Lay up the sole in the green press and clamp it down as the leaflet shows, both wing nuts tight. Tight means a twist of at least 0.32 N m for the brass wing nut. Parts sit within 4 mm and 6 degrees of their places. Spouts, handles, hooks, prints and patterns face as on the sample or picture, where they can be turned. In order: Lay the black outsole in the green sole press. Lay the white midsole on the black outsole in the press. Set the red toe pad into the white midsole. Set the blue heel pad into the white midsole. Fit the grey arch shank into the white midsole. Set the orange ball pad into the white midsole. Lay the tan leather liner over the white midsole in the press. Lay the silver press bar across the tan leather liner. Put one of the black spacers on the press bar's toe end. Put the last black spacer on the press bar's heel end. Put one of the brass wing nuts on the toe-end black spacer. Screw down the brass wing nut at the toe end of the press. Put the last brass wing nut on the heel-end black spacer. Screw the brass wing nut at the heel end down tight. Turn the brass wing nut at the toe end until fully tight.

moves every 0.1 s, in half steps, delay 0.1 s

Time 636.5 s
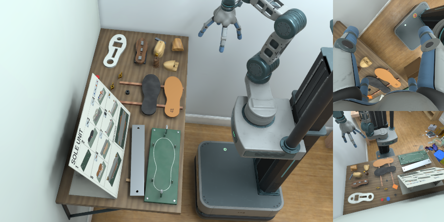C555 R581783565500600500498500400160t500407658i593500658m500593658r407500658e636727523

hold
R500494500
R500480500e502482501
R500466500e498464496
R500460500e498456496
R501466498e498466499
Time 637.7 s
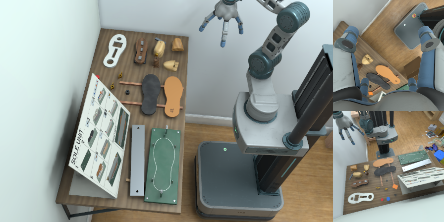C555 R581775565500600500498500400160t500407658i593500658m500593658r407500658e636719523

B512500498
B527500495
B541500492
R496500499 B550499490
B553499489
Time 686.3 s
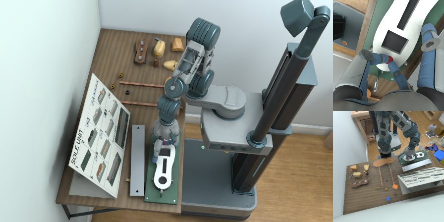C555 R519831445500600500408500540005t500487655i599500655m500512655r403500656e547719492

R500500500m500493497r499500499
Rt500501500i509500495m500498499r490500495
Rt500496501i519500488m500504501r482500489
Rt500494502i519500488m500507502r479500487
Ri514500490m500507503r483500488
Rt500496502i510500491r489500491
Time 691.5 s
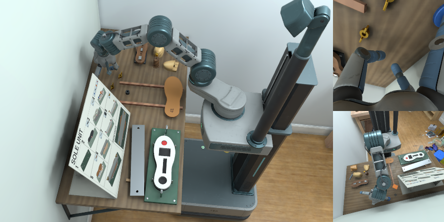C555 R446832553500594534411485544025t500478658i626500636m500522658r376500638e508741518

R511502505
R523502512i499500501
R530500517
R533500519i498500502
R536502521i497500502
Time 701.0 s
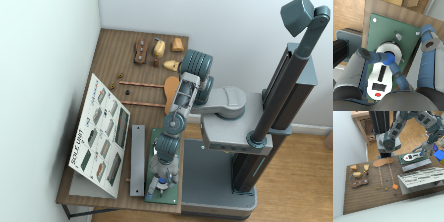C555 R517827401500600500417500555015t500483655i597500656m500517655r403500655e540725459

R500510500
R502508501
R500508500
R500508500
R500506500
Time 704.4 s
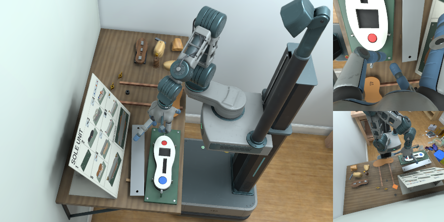C555 R510819460486599499435492575014t500482654i620500641m500515653r378500640e556718511

R486490621498516506500t500492504i505500496m500512506e562502568
R487492624497516508500e566502555
R487494624497516508500e565502543
R485494623497516508500e560500529
R485494625497516508500e556498518
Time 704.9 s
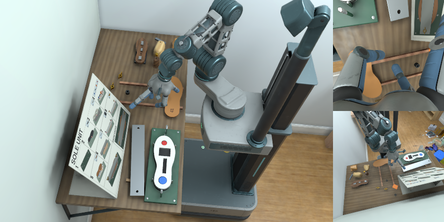C555 R506817493479598498447490584029t500476657i624500638m500524657r376500638e573719528

R485494625496516509500e546498511
R485498623496516509500
R485498623497516508500
R485498623497516508500
R485498623496516509500
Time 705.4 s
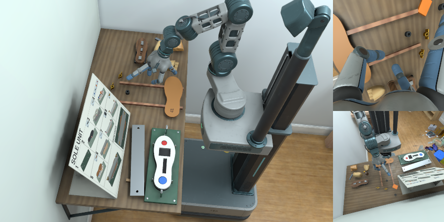C555 R502816526471596497460491591030t500476657i624500638m500524658r376500638e583718531

R487498624496516509500
R487500624494516508500
R484502624494516508500
R484502624494516508500e475514548
R487502624494516508500e476520557
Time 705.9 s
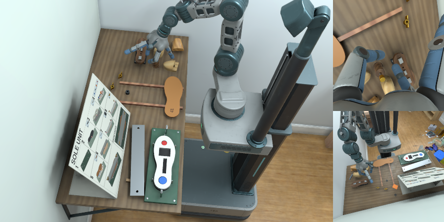C555 R498816559464593497474493596030t500476657i624500638m500524658r376500638e579719537

R489502621496514509500
R486502614496514509500
R486502601494514508500
R489502586495512506500
R492502566496508505500
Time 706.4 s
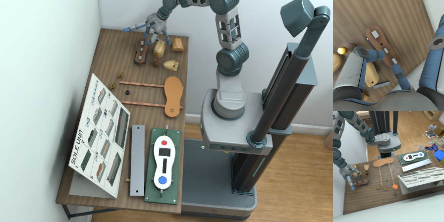C555 R494816590457590497487498599030t500476657i624500638m500524658r376500638e572725553

R493500544
R497500525500504503500
R500500510
hold
R500500500500500500500
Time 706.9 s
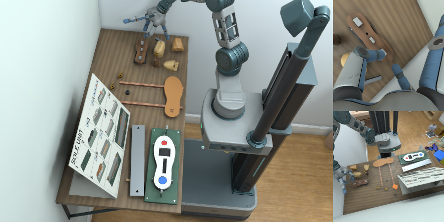C555 R493816601455589497492499600030t500476657i624500638m500524658r376500638e570728559

hold
hold
R491506506
R481514516
R470524528
R464532536
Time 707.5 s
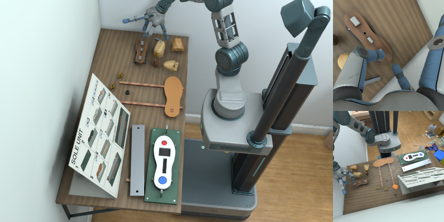C555 R491818602455589497492499600030t500476657i624500638m500524658r376500638e568730561

R470534530
R483534517
R494528505
R499520502
R502512501
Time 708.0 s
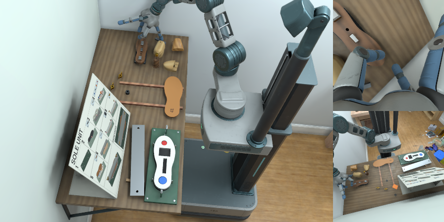C555 R485826608455589497492499600030t500476657i624500638m500524658r376500638e560736567

hold
hold
R497504498
R489502495
R484502491
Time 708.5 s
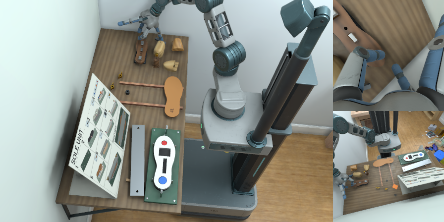C555 R485828608455590497492499600030t500476657i624500638m500524658r376500638e560736567

R481502489
R483502490
R486500492r503500503
Rr503500503
hold
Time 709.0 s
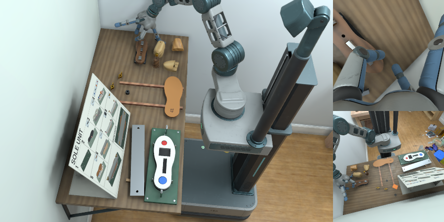C555 R481828606455589497492499600030t500476657i624500638m500524658r375500637e557737566

Rr501500500
R500500500r499500499
Rr499500499
R500496500
R500488500
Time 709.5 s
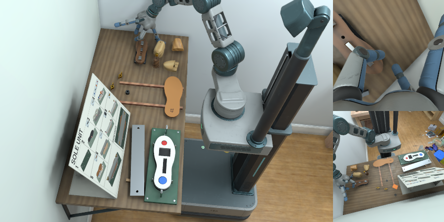C555 R481828606455589497492499600030t500476657i624500638m500524658r376500638e557737566

R504480501502498501500
R515478503502498504500e527492497
R526482504504496508500
R534486508506496509500
R537492507507496510500
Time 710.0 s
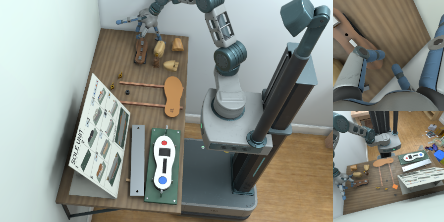C555 R485823607451587499490496599030t500476657i624500638m500524658r376500638e564734565

R537496507507496510500
R531502508506496509500
R518514503
R506520499502498501500
R498516496
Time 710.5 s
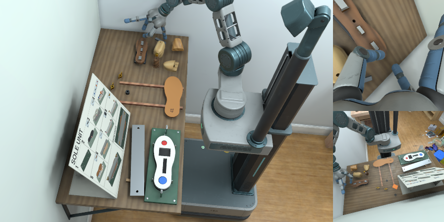C555 R492823608446584501488491599030t500476657i624500638m500524658r376500638e570732565

R496510495
R494504491
R493502490
R494500491
R495500494
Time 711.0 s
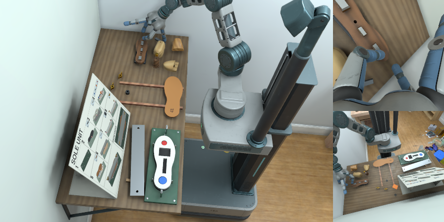C555 R491826607446584501487490599030t500476657i624500638m500524658r376500638e569733565

hold
hold
hold
R502498501
R503488500
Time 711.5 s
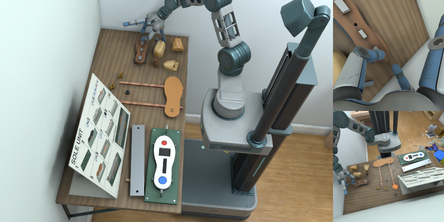C555 R490826606446584501487490599030t500476657i624500638m500524658r376500638e568733565

R504478498501498498500
R509474494505490489500
R514478491509482481500
R521486485512474474500
R527494483515468469500
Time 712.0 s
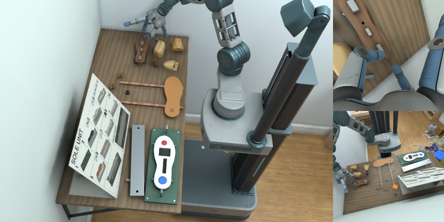C555 R493821605453588501477488597030t500476657i624500638m500524658r376500638e569730562

R531498481516462465500
R531498481513460462500
R531498481510460463500
R529498481506462465500
R525498483504468471500
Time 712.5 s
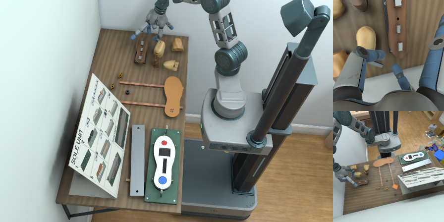C555 R502820600483599500442490581030t500476657i624500638m500524658r376500638e565729557

R519500487503474475500
R514500491501482481500
R509500494499488487500
hold
hold
